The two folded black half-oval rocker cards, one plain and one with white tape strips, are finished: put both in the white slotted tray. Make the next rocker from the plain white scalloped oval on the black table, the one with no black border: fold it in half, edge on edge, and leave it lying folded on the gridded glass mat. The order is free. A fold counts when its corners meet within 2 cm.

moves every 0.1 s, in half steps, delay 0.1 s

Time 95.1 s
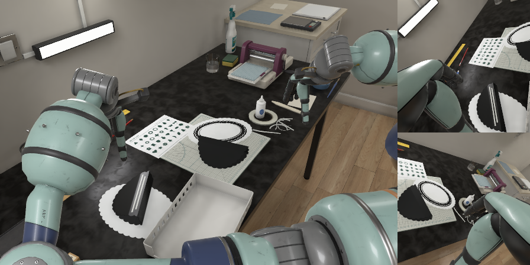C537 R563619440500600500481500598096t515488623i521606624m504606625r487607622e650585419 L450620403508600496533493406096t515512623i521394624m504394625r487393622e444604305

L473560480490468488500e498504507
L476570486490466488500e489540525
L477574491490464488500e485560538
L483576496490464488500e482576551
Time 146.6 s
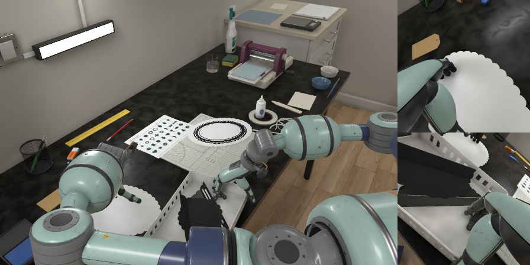C537 R522688421513599490404515525089t515488623i521606624m505577625r488611620e621628423 L437689417534594492586466463096t515536606i521370607m504370608r488369605e442615328

Rm499520502r500492503
Ri500499500m498525502r500491503
Rm498529501r500490504
Rm498533500r501489504
Rm499537499r501488504
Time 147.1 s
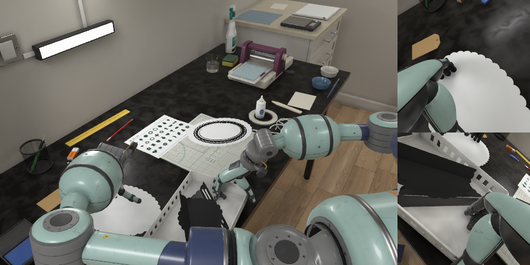C537 R522688421514599490405516525089t515488623i521605624m504580625r487612620e620628423 L437688417534594492586466463096t515536606i521370607m504369608r488369605e442615328

Rm499539497r501487504
R506536498m499540496r500487503
Ri500504499m500542494
R504536499m500539493
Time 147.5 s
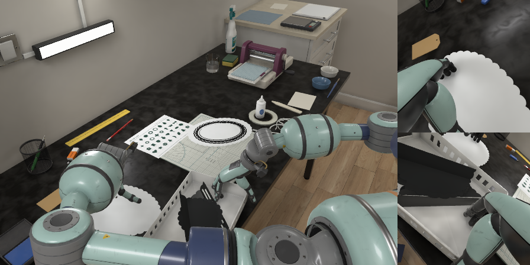C537 R523688421514598490405516525094t515488623i521602625m503592624r488606622e621628423 L437688417534594492586466463096t515536606i521370607m504369608r488369605e442615328

Rm500537493
R502536499i500502499m501532493r500499500 Lm500510506
Rr500505499
R503534497m501511497r500508499
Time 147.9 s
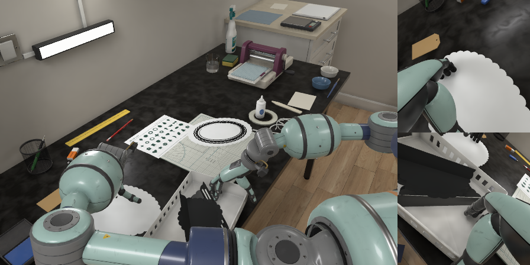C537 R523688421514599490405516525096t515488623i521605624m503619621r488598623e621628423 L437688417534594492586466463096t515536606i521370607m504369608r488369605e442615328

Rm500484506r499508499
Ri500504499m500478508r499510499
Rm500479506r499511498
R506530498i500504498m500478506r499513498
